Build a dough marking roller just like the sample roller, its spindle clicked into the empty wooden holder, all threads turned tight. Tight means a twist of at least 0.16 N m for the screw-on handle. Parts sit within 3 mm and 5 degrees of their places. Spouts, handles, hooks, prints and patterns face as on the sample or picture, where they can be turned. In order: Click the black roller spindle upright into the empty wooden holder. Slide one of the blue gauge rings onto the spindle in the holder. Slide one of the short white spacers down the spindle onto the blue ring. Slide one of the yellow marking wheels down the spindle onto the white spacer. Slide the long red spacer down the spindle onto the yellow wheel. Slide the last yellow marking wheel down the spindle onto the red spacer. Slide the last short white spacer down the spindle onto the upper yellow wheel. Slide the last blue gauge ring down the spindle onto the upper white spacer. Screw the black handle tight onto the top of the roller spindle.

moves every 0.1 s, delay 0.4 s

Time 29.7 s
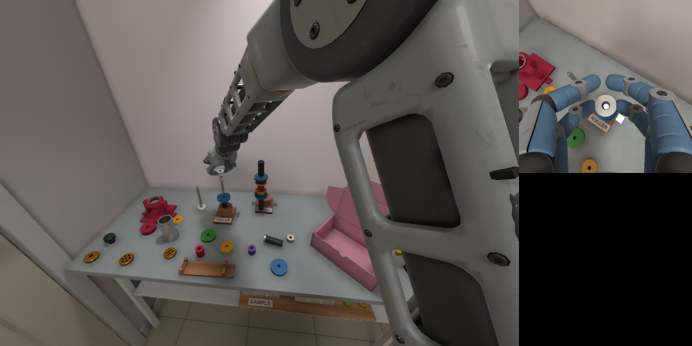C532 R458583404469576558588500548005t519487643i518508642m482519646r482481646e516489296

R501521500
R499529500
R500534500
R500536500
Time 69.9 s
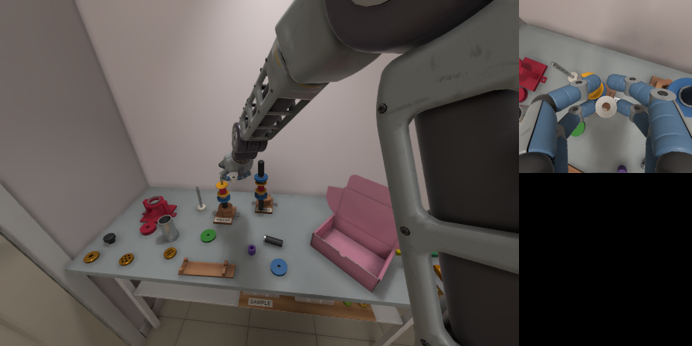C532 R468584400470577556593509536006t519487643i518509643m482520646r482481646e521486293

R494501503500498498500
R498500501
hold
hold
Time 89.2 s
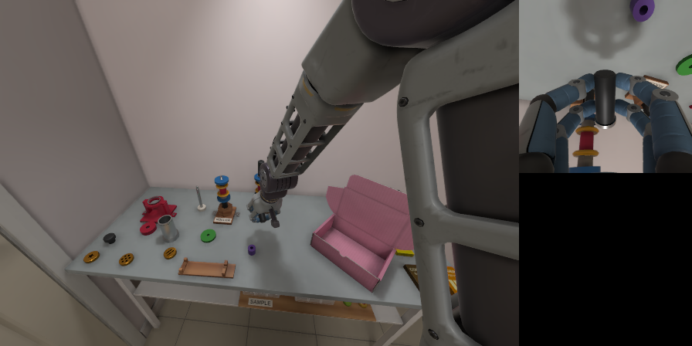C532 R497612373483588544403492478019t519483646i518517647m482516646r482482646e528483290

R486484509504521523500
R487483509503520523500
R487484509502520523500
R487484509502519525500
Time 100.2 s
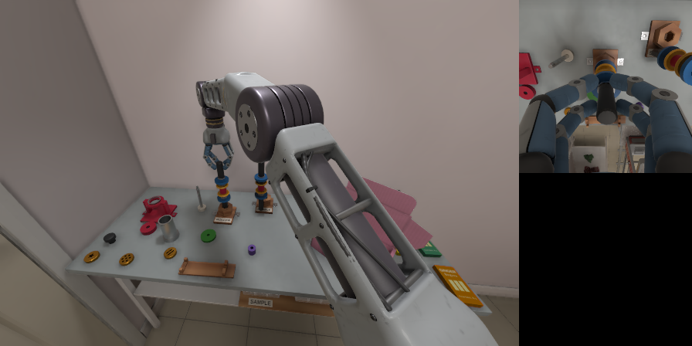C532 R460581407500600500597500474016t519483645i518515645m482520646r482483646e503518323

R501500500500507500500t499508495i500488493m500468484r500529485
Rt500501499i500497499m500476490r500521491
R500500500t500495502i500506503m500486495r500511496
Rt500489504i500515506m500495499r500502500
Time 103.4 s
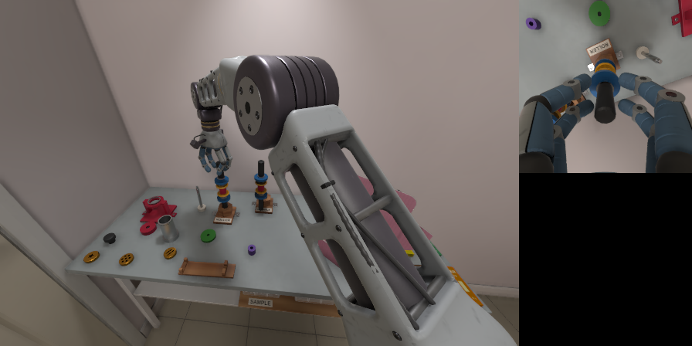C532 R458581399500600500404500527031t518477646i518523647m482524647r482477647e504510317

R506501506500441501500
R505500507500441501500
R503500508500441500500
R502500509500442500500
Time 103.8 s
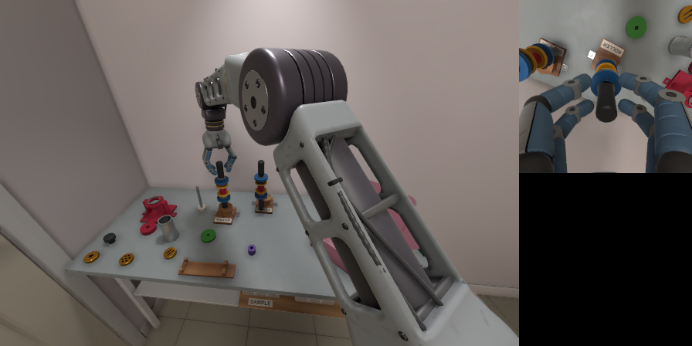C532 R461581399500600500416500446031t518477646i518523647m482524647r482477647e506509317

R501500507500451500500
R500500506500464500500
R499500503500480500500
hold
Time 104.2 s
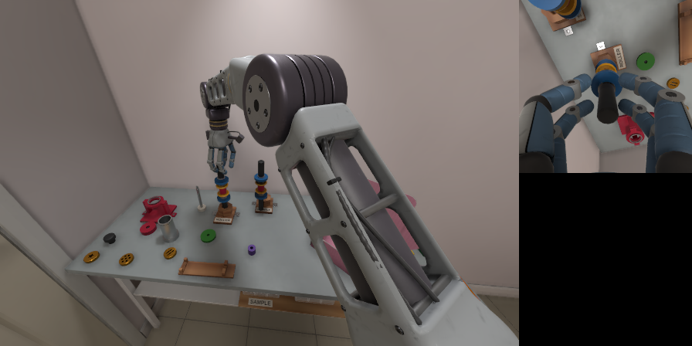C532 R463581402500600500484500401031t518477646i518523647m482524647r482477647e506512319

hold
hold
hold
R500499500500501500500t500501500i500498500m500499500r500501500
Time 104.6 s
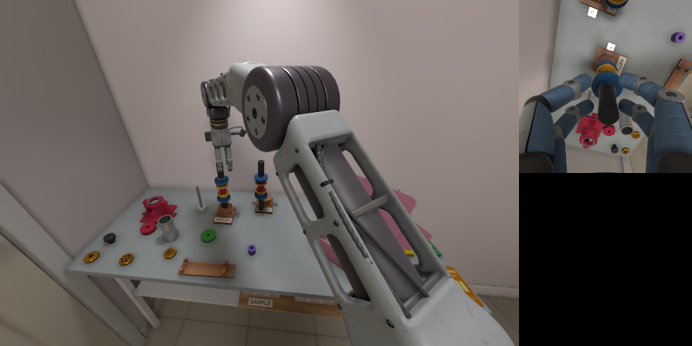C532 R463581404500600500528500404031t518477646i518523647m482524647r482477647e506513320

R501499499500502500500t500504500i500494500m500495500r500505500
R501500499500503500500m500492500
R500500499500504500500t500504500i500494500m500495500r500505500
R500500499500508500500t500504500i500495500m500500499r500505500
R500500498500516500500t500504500m500501499r500505500
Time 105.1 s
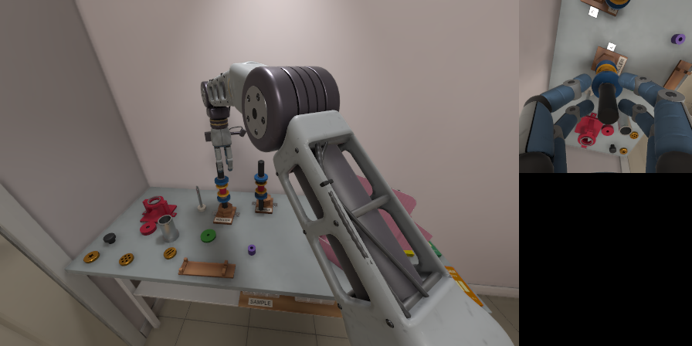C532 R463581404500600500527500404028t518478646i518522647m482523647r482478647e506513320

R500501495500533500500t500504500i500497500r500501500
R499501493500549500500t500506497i500488495m500486496r500511495
R498500491500558499500t500517492i500473486m500469487r500527486
R497500492500559499500t500527484i500461473m500456474r500542473
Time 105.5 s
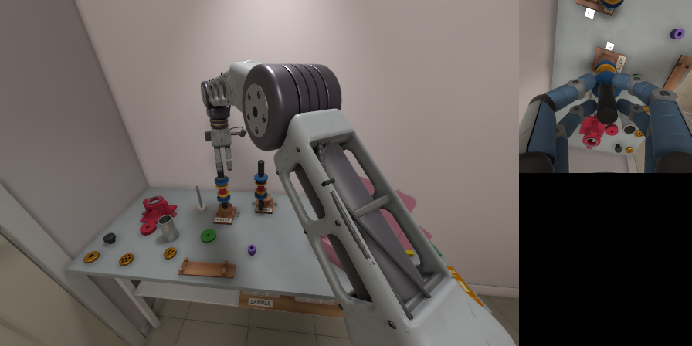C532 R463581403500600500514500401017t518483646i518515647m482522647r482482647e506512320

R495500493501559499500t500525484i500466474m500453469r500544469
R493499494501560500500t500517489i500476483m500460477r500538476
R492499496500560500500t500510494i500485491m500468485r500530484
R491499498500560500500t500503498i500494497m500477491r500522491
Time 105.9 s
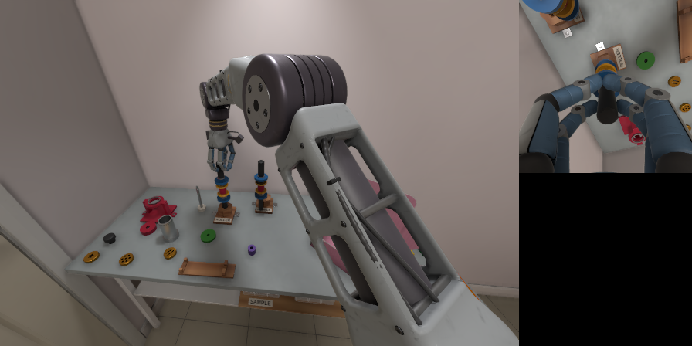C532 R463581400500600500443500418000t518492643i518502641m482519646r482484646e506510317

R491500500500559500500t500497501i500503502m500487496r500512496
R491500502501559500500t500491503i500512505m500496499r500504499
R491500504500560500500i500512504
R492500505500560500500t500500499i500501500m500488496r500513495
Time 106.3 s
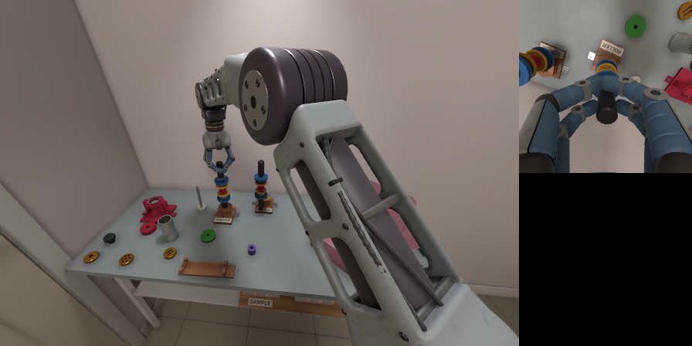C532 R460581398500600500401500489000t518491643i518501641m482518646r482484646e505509316

R493501507500560500500t500517492i500478487m500470486r500532484
R494501508500559499500t500529483i500462472m500456471r500546469
R496500509500559499500t500525485i500467474m500456469r500547467
R498500509501559500500t500516491i500478485m500463477r500541475
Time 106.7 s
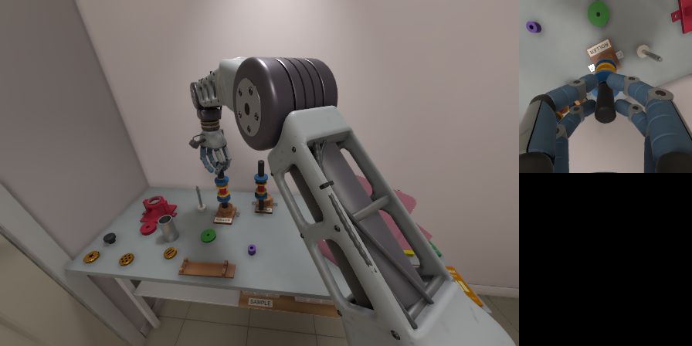C532 R456581399500600500426500567012t518483645i518511645m482518646r482481647e503512318

R500499509501560500500t500509495i500487492m500471485r500534483
R501499509501560500500t500502498i500495498m500480491r500525489
R503500509501559500500t500496501i500504502m500489496r500516494
R504500508501559500500t500490504i500513506m500498500r500506499
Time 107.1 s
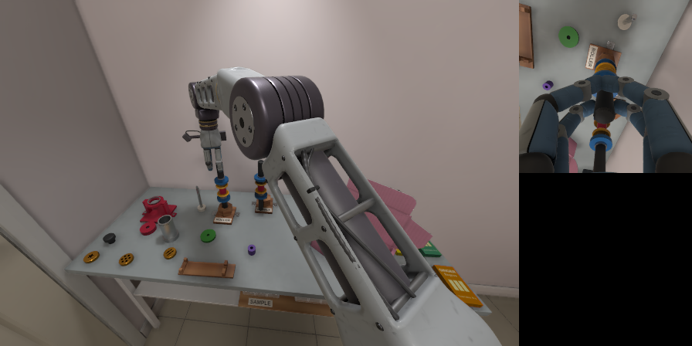C532 R455581403500600500501500600000t518492641i518501639m482516645r482482646e501517321

R506500507500559500500i500513505
R507500506500560500500t500499501i500502501m500489496r500514495
R509501504500560499500t500517492i500478487m500470485r500532484
R509501502501560499500t500530482i500462472m500455470r500546469
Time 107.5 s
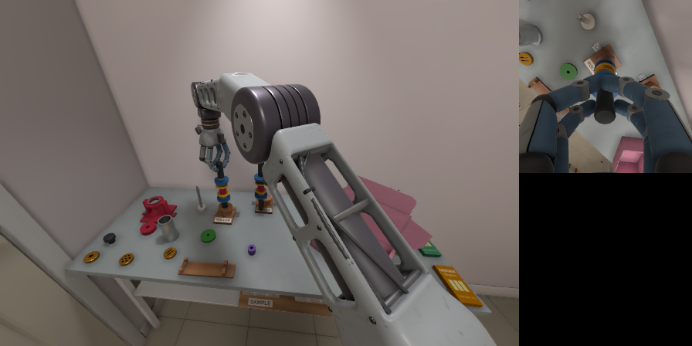C532 R456581406500600500575500566002t518487643i518505642m482518646r482481647e501519323

R509500500501559499500t500526484i500466475m500454469r500546468
R509500498501557500500t500518489i500476483m500457473r500543472
R507500498500547500500t500512494i500484491m500464481r500535480
R505499498500535500500t500505497i500493496m500472487r500527487
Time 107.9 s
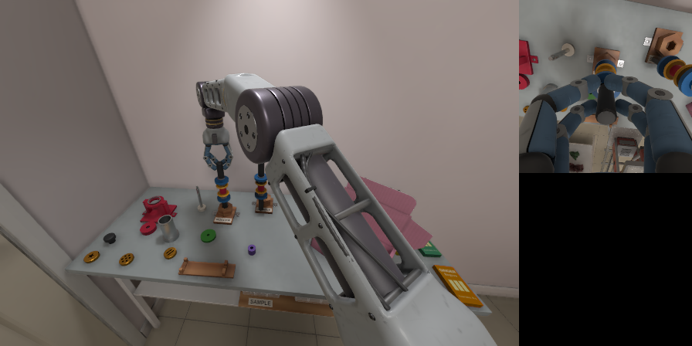C532 R459581407500600500599500487000t518491641i518501639m482518646r482484646e503519324

R503500499500519500500t500499500i500501501m500481493r500518493
Rt500492503i500510505m500491497r500508497
Rt500490504i500514506m500495499r500504499
hold
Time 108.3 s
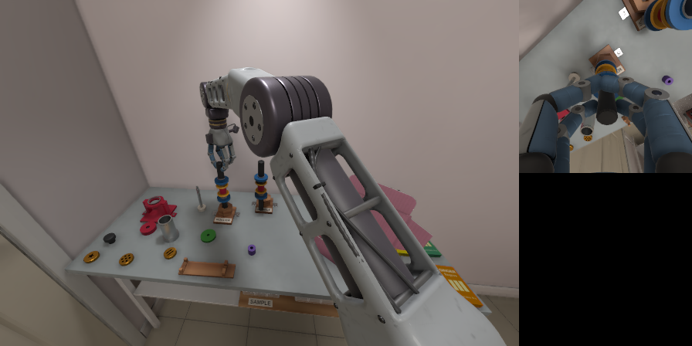C532 R462581406500600500569500428000t518491641i518501639m482519646r482484646e505516322

Rt500508496i500490494m500477490r500522490
Rt500524487i500468480m500460478r500538477
Rt500531482i500461471m500453468r500545468
Rt500517490i500478483m500460476r500538476
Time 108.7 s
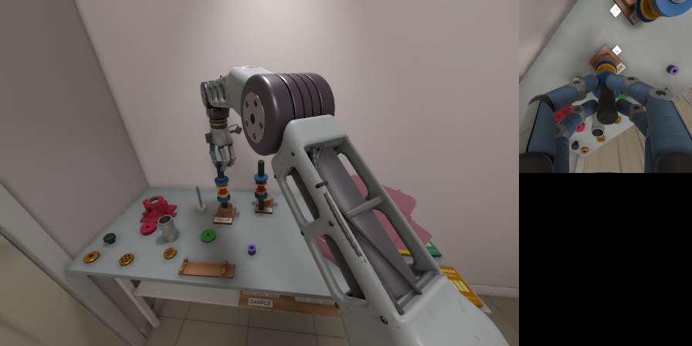C532 R462581406500600500565500424015t518482645i518513645m482520647r482483647e505515322

R500499501500498500500t500499500i500501500m500480492r500517492
R499498502500491500500t500484505i500522508m500501500r500497500
R498499502500482500500t500481506i500527509m500505501r500492501
R496499503500467500500t500485505i500523507m500505501r500491501
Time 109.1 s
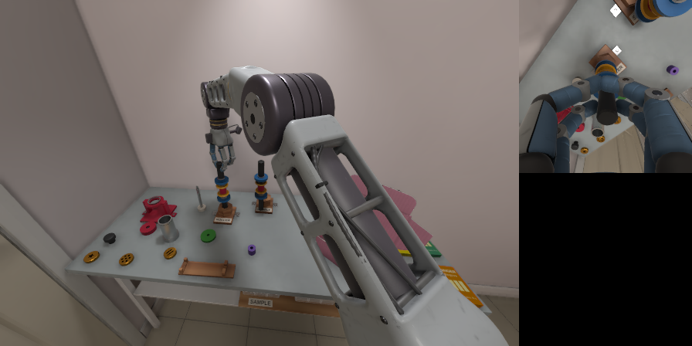C532 R462582406500600500565500424000t518491641i518501638m482519646r482484646e505515322

R494500504500452500500i500511503
R492501503500443500500t500499500m500502500r500498500
R491500501500441501500t500501500i500499500m500500499
R491499499500441501500t500502500
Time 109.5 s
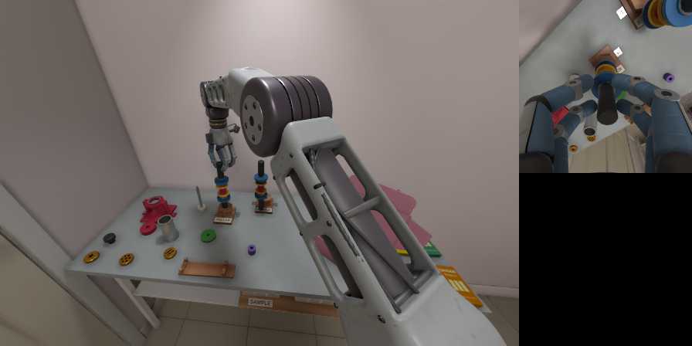C532 R461581406500600500582500443033t518474646i518523647m482522647r482478646e504517323

R491500498500441500500m500499500
R492500496500440500500
R493500494500440500500t500501500i500499500
R495500492499441501500
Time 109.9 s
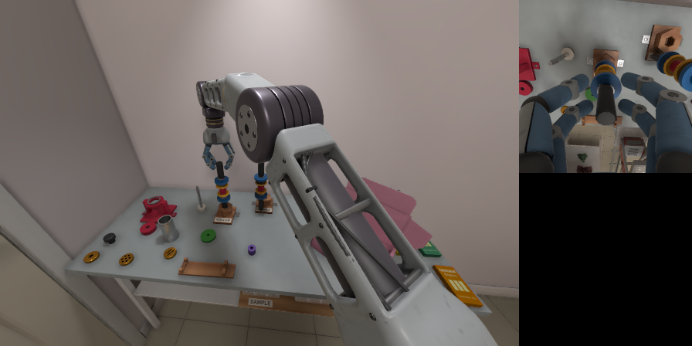C532 R458581407500600500598500521035t518474647i518526647m482524646r482476646e502520324

R496500492499441501500t500501500i500499500
R499500492500441500500i500499500
R500499491500441500500
R501500491500441500500
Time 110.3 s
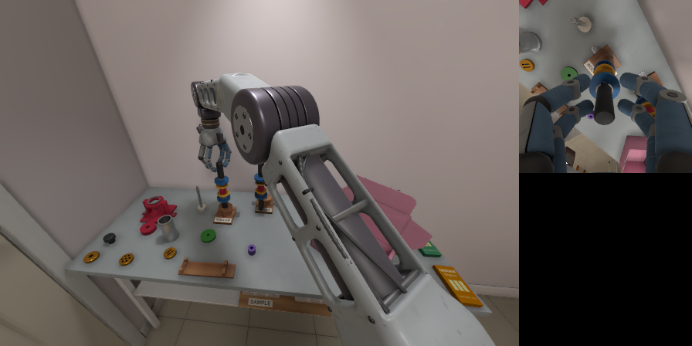C532 R455581405500600500549500587033t518476647i518525647m482523647r482476646e501519322

R503501492499441501500
R505499492500441501500
R507500494500440500500
R508499495500440500500
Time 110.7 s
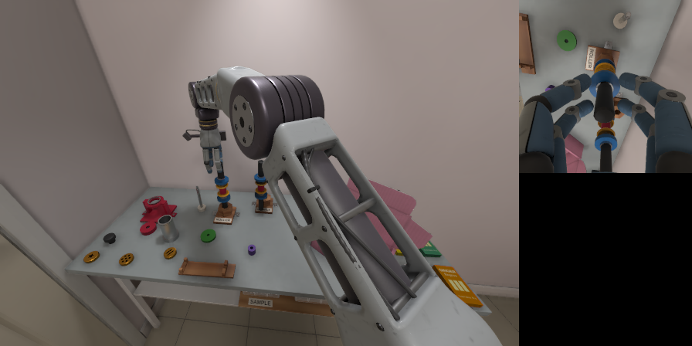C532 R455581401500600500468500595032t518476647i518524647m482523647r482476646e501515319

R509501497499441500500
R509500499499441500500
R509500501500441500500
R508500503500441500500
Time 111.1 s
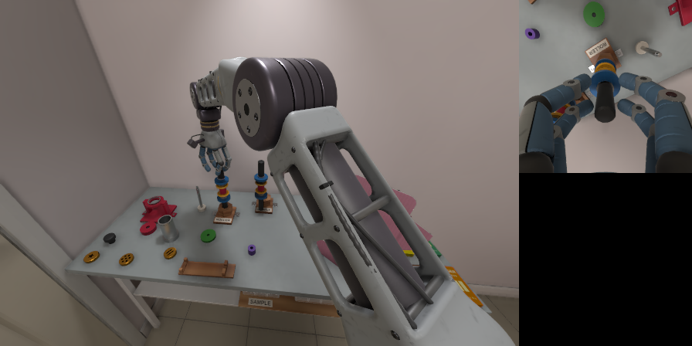C532 R457581399500600500408500538032t518476647i518524647m482523647r482476646e504510317

R508500505500441501500
R506500507500441501500
R506500507500440500500
R503500508500440500500
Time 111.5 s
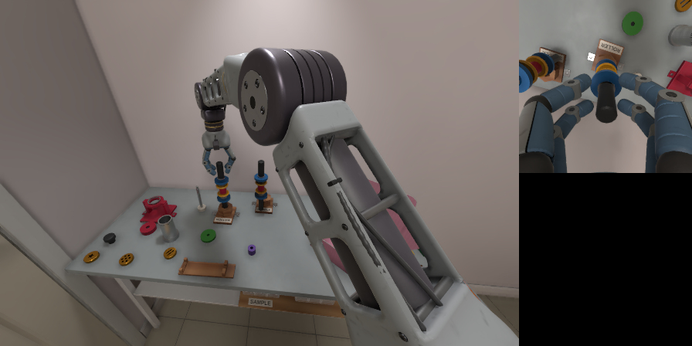C532 R461581399500600500410500457032t518476647i518524647m482523647r482476646e505509316

R502500508500442500500
R501500507500451500500
R500500506500463500500
R499501504500479500500
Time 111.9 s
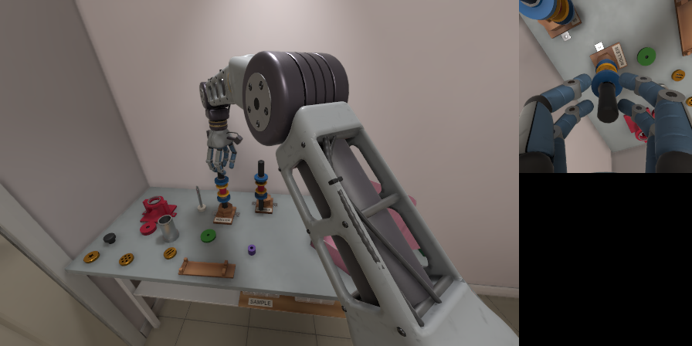C532 R463581402500600500473500404032t518476647i518524647m482523647r482476646e506510318

R499500501500492500500
R500500500500498500500
hold
R500500500
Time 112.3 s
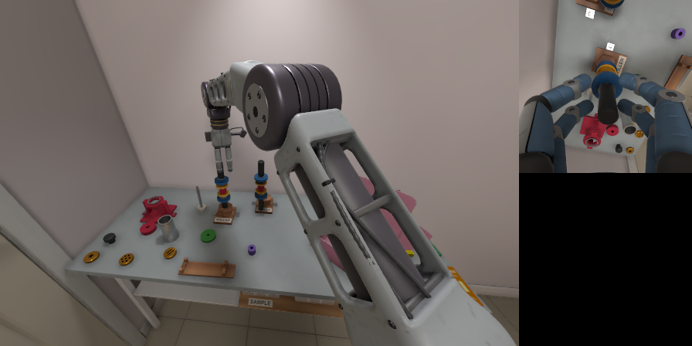C532 R463581404500600500526500404032t518476647i518524647m482523647r482476646e506513320

hold
hold
hold
R500500499
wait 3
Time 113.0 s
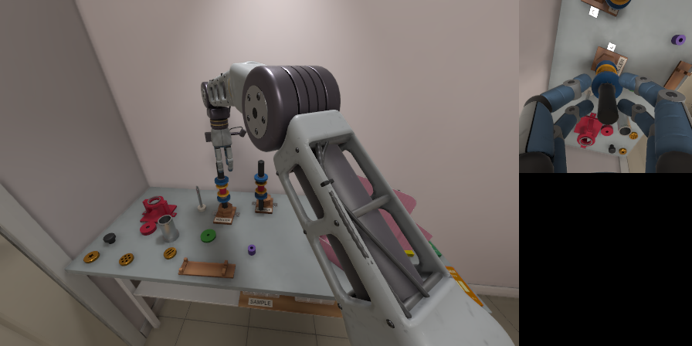C532 R463581404500600500528500404032t518476647i518524647m482523647r482476646e506513320

R500499500500501500500t500503500i500497500m500497500r500502500
R500500500500503500500t500505500i500494500m500495500r500506500
R500500500500503500500t500505500m500495500r500509500
R500500500500504500500t500505500i500494500m500498500r500505500
R500500499500508500500t500505500i500495500m500500499r500505500
R500501498500516500500t500503499i500494498m500493498r500505498
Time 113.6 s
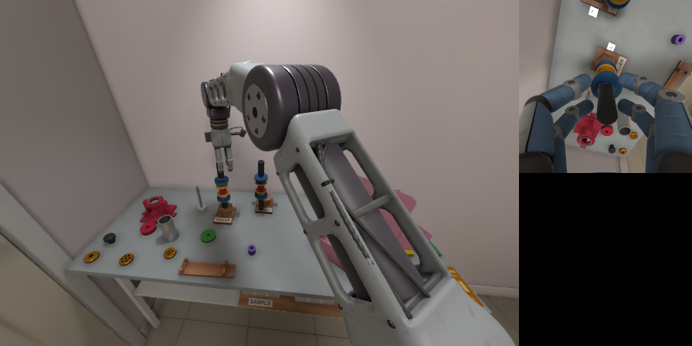C532 R463581404500600500527500404029t518478647i518523647m482522647r482477646e506513320

R500501495500533500500t500513494i500480491m500477491r500521491
R500500492501549500500t500523488i500467480m500461480r500535480
R498500491501558499500t500528482i500462472m500453469r500544469
R496500492500560499500t500520488i500473481m500456473r500541473
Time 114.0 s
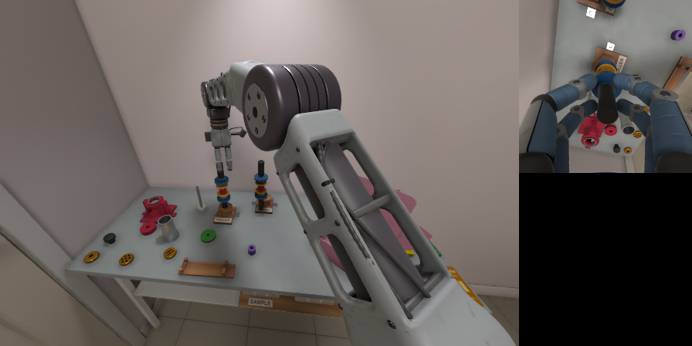C532 R463581404500600500518500402016t518484647i518516647m482521647r482482647e506512320

R494500494500560500500t500512492i500482489m500464480r500534480
R493500495500559500500t500505496i500491495m500472487r500526487
R491500497500559500500t500499499i500501500m500482493r500517493
R491500498500560500500t500492503i500510504m500492498r500507498
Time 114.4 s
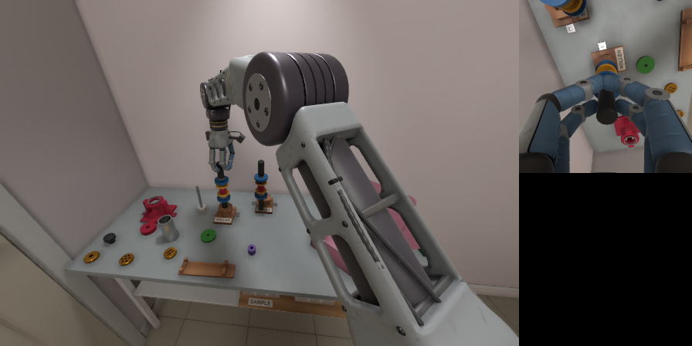C532 R463582400500600500451500413000t518493642i518503640m482518646r482484646e506509317

R490500500500560500500t500490503i500513505m500496499r500504499
R491500503500559499500t500492503
R491501505500559499500t500508496i500489494m500478490r500522490
R492501505501560500500t500524488i500469481m500462478r500539478
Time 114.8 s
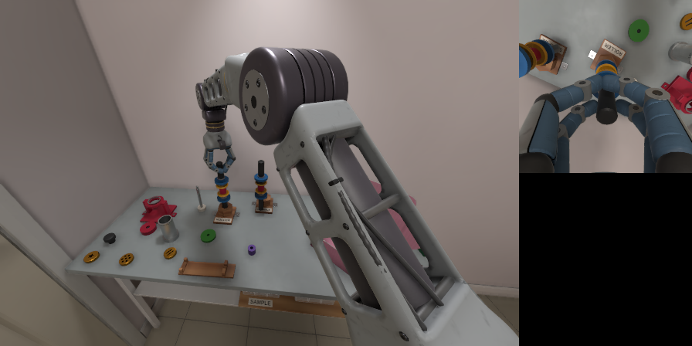C532 R460581398500600500402500478000t518491642i518504641m482518646r482483646e505509316

R493500506501560500500t500530482i500461472m500455469r500547468
R494500507500559500500t500521487i500473480m500456470
R496500509500559500500t500514492i500481488m500462478r500540476
R497499509501560500500t500508496i500489494m500470485r500532484
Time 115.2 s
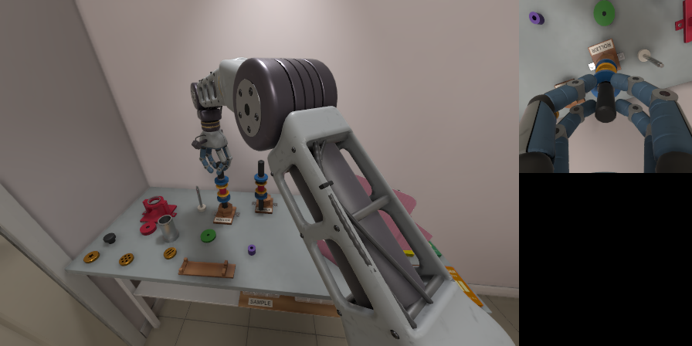C532 R456582399500600500419501559004t518488643i518508642m482517646r482482646e502512318

R499499510501560500500t500501499i500498499m500479491r500524490
R501500510501559500500t500495502i500507503m500488496r500515495
R503500509500559500500t500488503i500515506m500498499r500505498
R504500508501559500500t500490503r500506498
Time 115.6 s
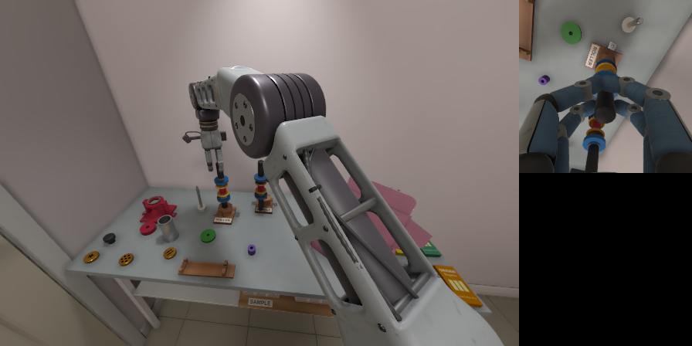C532 R455582402500600499491501600000t518492641i518502639m482516645r482482646e501517321

R506500507501560500500t500506497i500493496m500480491r500523490
R507500506500560499500t500523488i500470481m500463478r500540477
R509500503500559499500t500530483i500461472m500454469r500546468
R509500501500559499500t500520488i500473481
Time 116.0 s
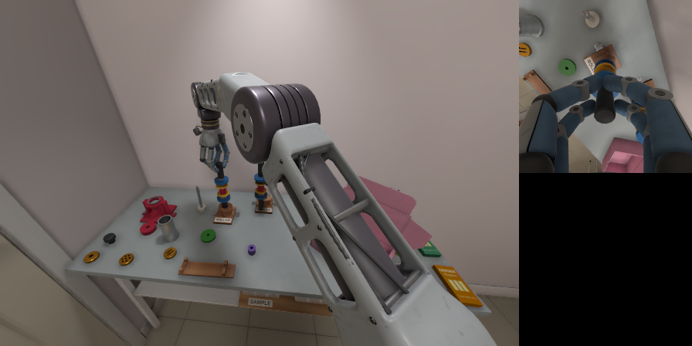C532 R456582405500600499568501573010t518484644i518511643m482518646r482481647e501519323

R509499499501560500500t500513493i500482489m500461477r500539477
R508499498501558500500t500507496i500490495m500469484r500531484
R507499497501547500500t500500499i500498500m500477491r500522491
R505500498500534500500t500494503i500507504m500486496r500513496
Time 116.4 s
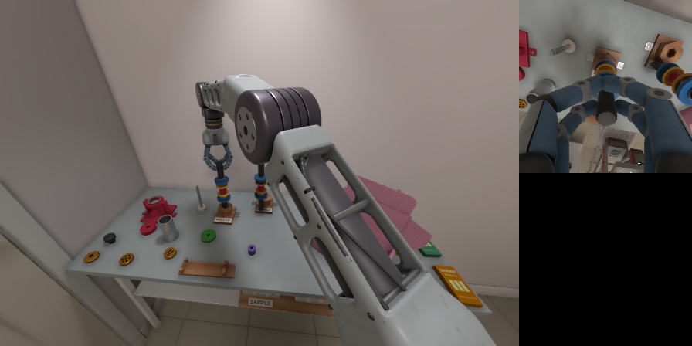C532 R459582407500600500600500498000t518492640i518502638m482518646r482484646e503519323

R502500499500519500500t500488504i500516506m500496499r500504499
R501500500t500490504i500515506r500504499
Rt500506498i500493497m500477491r500521491
Rt500524488i500470482m500460478r500537478
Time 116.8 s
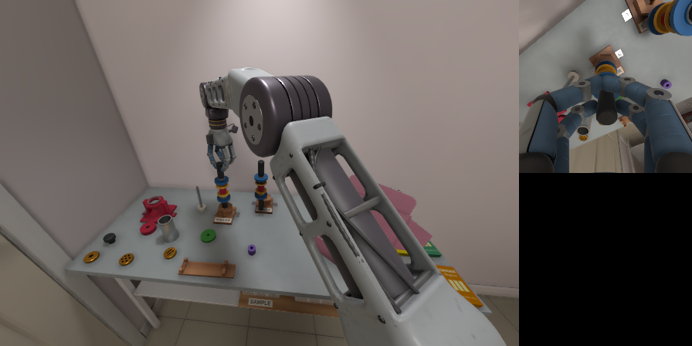C532 R462582406500600500573501431000t518491641i518503639m482518646r482483646e505515322

Rt500530482i500460471m500452468r500545468
Rt500520488i500472480m500453469r500544469
Rt500513492i500481488m500460476r500538476
Rt501510495i500486492m500463480r500535480
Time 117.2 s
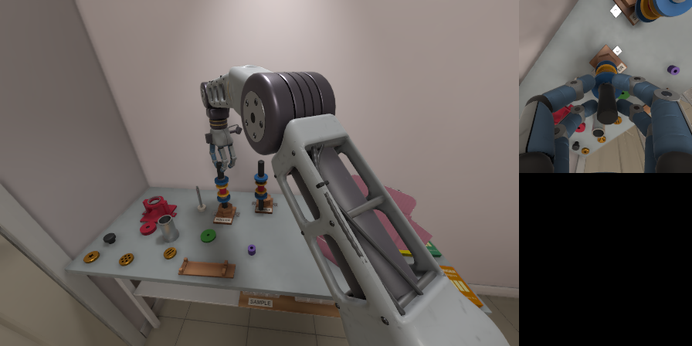C532 R462582406500600500565500424008t518486643i518510643m482519646r482484646e505515321

R500499501500498500500t501499500i500499500m500477490r500521490
R499499501500494500500t500485505i500518507m500496499r500501499
R498499502500486500500t500479505i500526508m500505500r500493501
R497499503500474500500t500483505i500523507r500492501
R494500504500458500500t500492502i500513503m500505500r500492501
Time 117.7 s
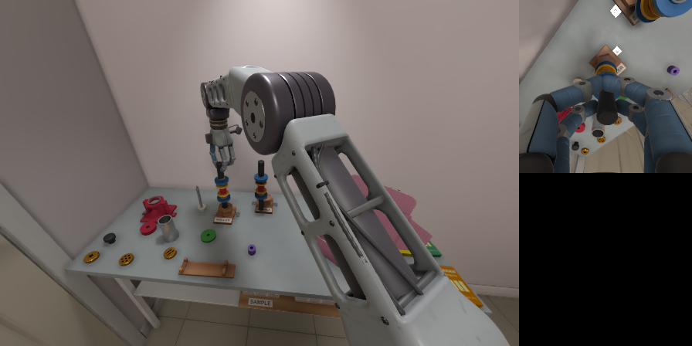C532 R462582406500600500566500424000t519492641i518503639m482519646r482484646e505515322

R492500503500446500500t500500501i500503500m500503500r500496500
R491501502499441500500m500501500r500499500
R492500500499441501500t500502500i500499500m500499500r500501500
R491501498500441501500i500499500
